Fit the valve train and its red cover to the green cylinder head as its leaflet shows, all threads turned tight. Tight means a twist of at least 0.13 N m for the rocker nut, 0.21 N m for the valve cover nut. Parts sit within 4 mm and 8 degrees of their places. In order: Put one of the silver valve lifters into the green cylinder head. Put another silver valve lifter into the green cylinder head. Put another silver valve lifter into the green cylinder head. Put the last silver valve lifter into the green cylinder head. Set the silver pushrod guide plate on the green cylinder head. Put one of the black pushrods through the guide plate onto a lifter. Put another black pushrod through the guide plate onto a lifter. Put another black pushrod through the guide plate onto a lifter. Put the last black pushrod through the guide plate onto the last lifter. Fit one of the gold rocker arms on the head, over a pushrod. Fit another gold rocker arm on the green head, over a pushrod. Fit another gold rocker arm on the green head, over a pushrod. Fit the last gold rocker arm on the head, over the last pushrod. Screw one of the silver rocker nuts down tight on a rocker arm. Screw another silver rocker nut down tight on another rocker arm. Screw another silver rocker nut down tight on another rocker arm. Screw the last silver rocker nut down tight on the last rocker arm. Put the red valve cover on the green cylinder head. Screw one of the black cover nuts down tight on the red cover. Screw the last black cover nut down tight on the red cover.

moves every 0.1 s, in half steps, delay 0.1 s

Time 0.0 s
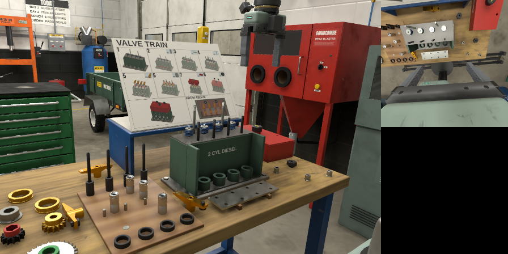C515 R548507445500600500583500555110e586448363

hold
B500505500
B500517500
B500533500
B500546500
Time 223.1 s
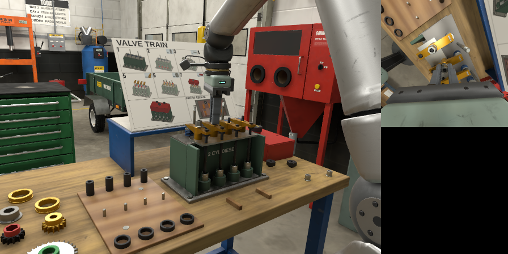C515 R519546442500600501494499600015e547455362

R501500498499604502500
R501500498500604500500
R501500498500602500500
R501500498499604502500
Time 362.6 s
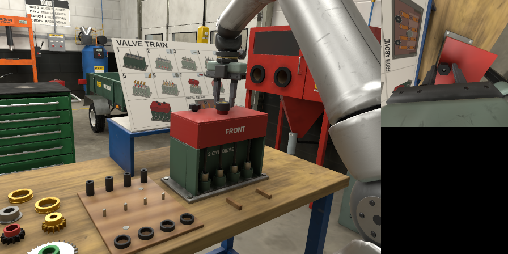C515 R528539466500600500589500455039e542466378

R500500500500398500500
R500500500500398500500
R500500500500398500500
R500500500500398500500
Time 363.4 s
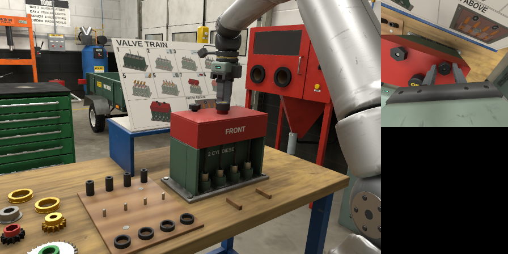C515 R528539466500600500543500590039e551465380

R500500500502396501500
R500500500502396501500
R501500498500398500500
R500500500500398500500
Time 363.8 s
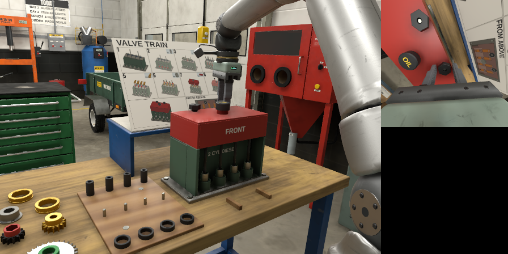C515 R528539466499600500465500594039e555465381

R500500500500396500500
R500500500500396500500
R500500500502404501500
R501500498502436501500
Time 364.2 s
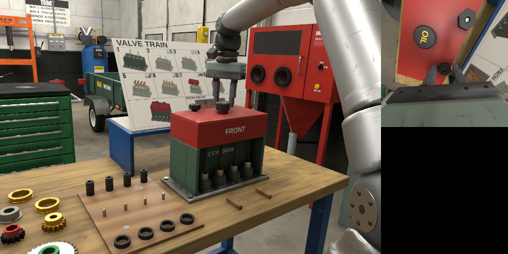C515 R528539466500600500409500541039e560466383

R501500498500470500500
hold
hold
R500500500500500500460
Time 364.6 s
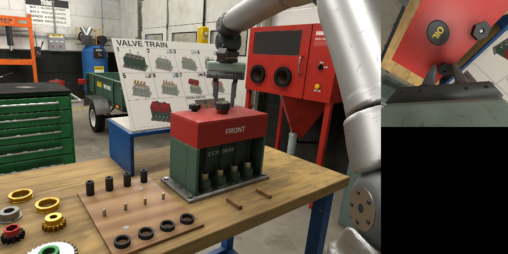C515 R528539466499600500402499520039e561467383

hold
hold
hold
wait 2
R500500500500544500500
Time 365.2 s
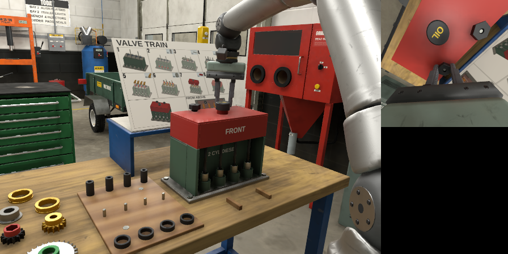C515 R528539466499600500402499520028e561467383

R500500500500590500500
R500500500500604500500
R502500501500602500500
R502500501498602499500
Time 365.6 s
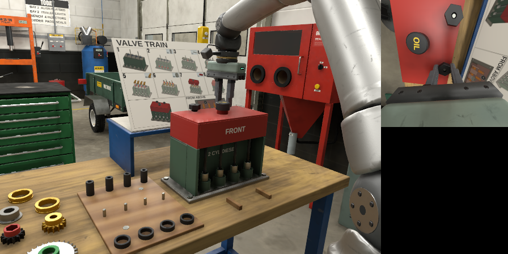C515 R528539466499600500433499574028e558466382

R502500501498604499500
R502500501500604500500
R502500501500602500500
R503500500497602500500
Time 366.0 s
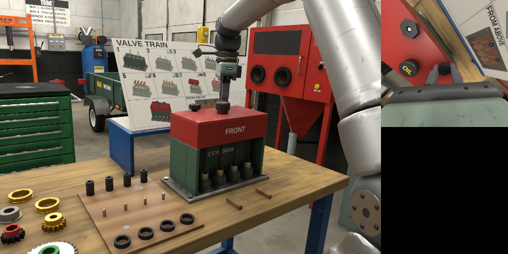C515 R528539466500600501506500600028e554465380

R503500500499604502500
R503500500500604500500
R503500500497604500500
R503500500497604500500
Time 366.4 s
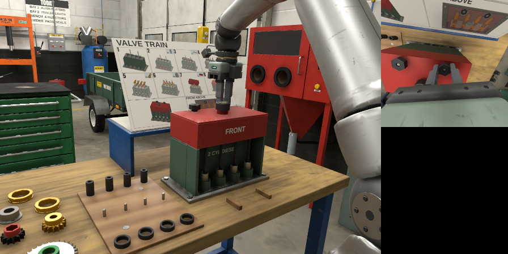C515 R528539466500600501576500565028e550465379

R503500500500602500500
R503500500500602500500
R501500498499604502500
R501500498499604502500
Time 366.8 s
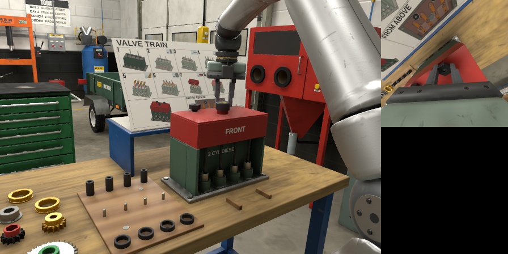C515 R528539466500600500600500491028e545465379

R501500498500602500500
R501500498500602500500
R501500498499604502500
R501500498499604502500
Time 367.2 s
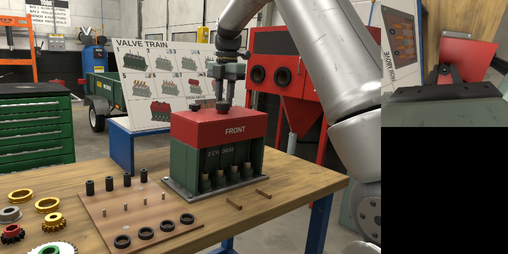C515 R528539466500600500563500423028e541466378

R501500498500602500500
R501500498500602500500
R501500498499604502500
R501500498499604502500
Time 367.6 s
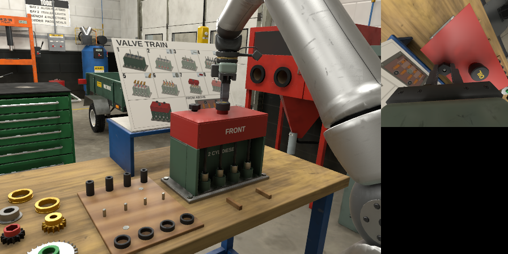C515 R528539466500600500489500401028e536467377

R500500500498596499500
R500500500498564499500
R500500500500530500511
R500500500500510500500
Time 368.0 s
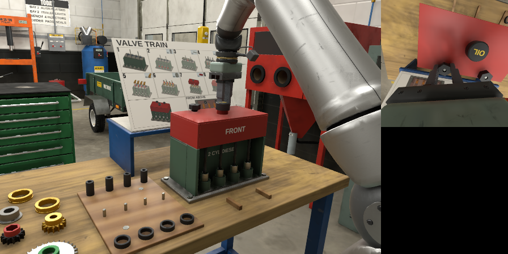C515 R528539466500600500435500424028e532468376

hold
hold
R500500500500492500500
R500500500500454500500
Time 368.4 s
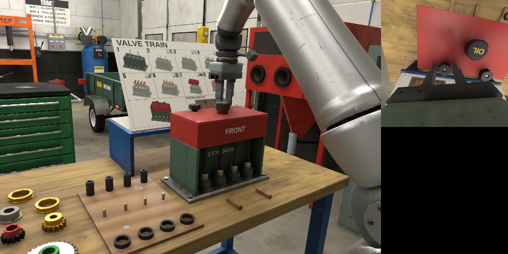C515 R528539466500600500434500425039e532468376

R500500500500414500500
R502500501500396500500
R500500500500394500500
R500500500500394500500
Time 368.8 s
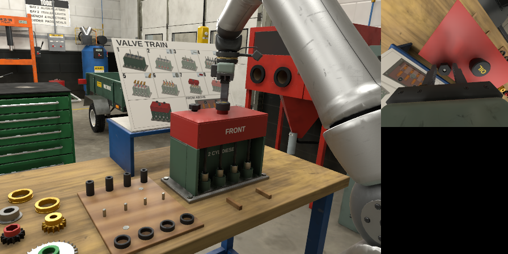C515 R528539466500600500493500400039e536467377

R500500500500392500500
R500500500500392500500
R500500500500394500500
R500500500500394500500
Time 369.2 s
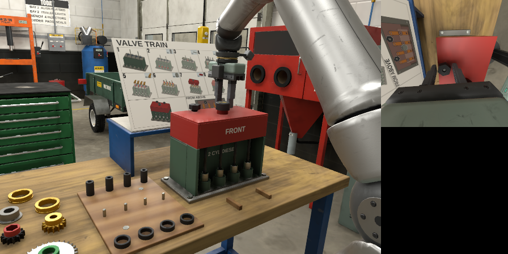C515 R528539466500600500569500428039e540466378

R499500502500394500500
R500500500500392500500
R500500500500392500500
R500500500500394500500
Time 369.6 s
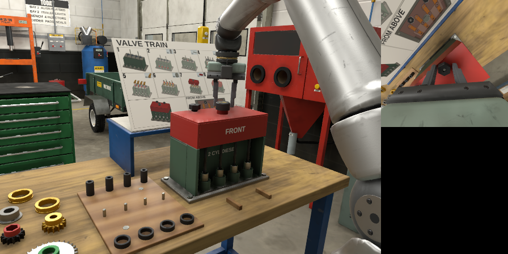C515 R528539466500600500600500502039e545466379

R500500500500394500500
R500500500500394500500
R500500500502394501500
R500500500502392501500
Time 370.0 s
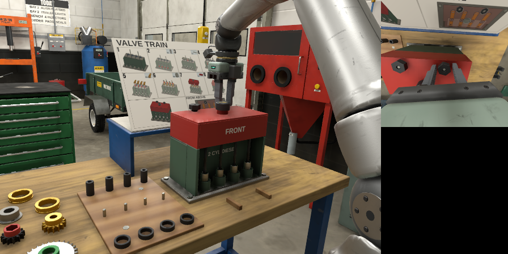C515 R528539466500600500567500574039e549465380

R500500500500392500500
R498500499500394500500
R498500499500400500500
R501500498501434498500
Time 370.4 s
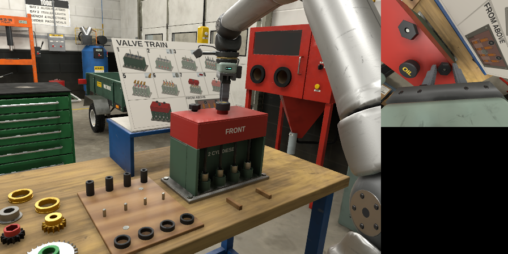C515 R528539466499600500491500600039e554465381

R500502500500470500500
R500500500500490500500
hold
hold
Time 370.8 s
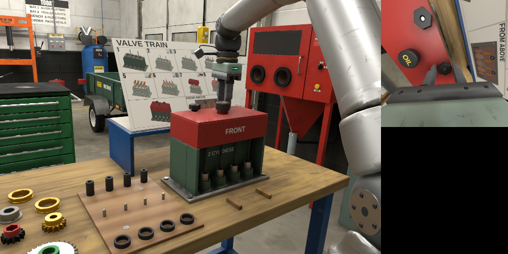C515 R528539466500600500469500595039e556466381

R500500500500500500460
hold
R498500499
hold
R498500499500508500500
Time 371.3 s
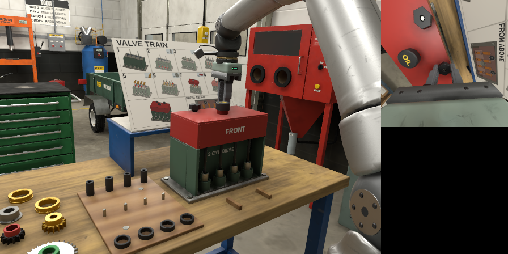C515 R528539466500600500469500595028e556466381

R498500499500546500500
R498500499500586500500
R500500500500604500500
R500500500499608502500
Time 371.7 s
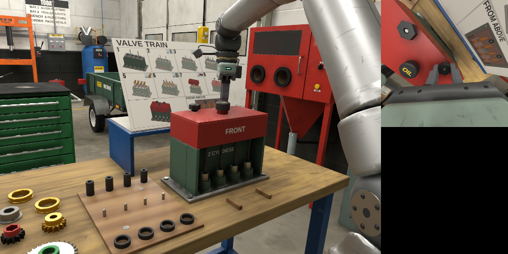C515 R528539466500600500513500599028e554465381

R499500502499608502500
R499500502500606500500
R499500502500606500500
R499500502500608500500
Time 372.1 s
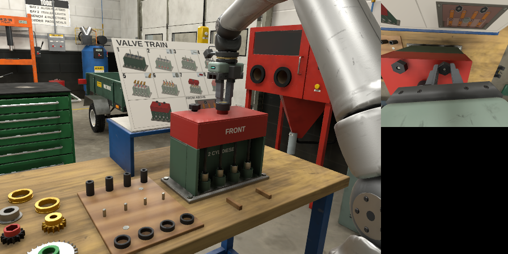C515 R528539466500600500582500558028e549465380

R500500503500608500500
R502500501500606500500
R502500501500606500500
R502500501500608500500
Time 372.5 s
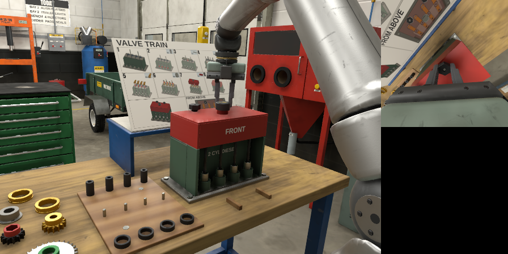C515 R528539466500600500598500479028e545465378

R502500501500608500500
R502500501500606500500
R503500500500606500500
R503500500500604500500
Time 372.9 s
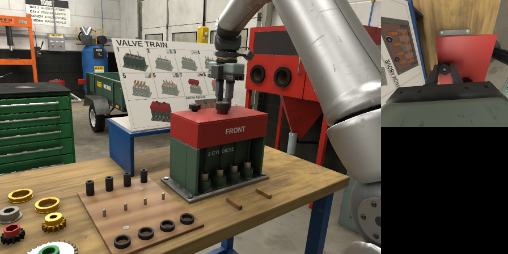C515 R528539466500600500551500414028e540466378

R503500500500592500500
R503500500500572500500
R503500500500540500500
R503500500500514500500
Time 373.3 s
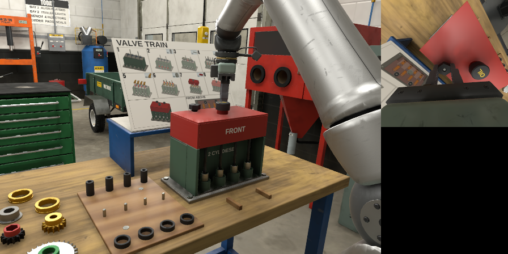C515 R528539466500600500492500400028e536467377

hold
hold
R503500500500502500511
hold
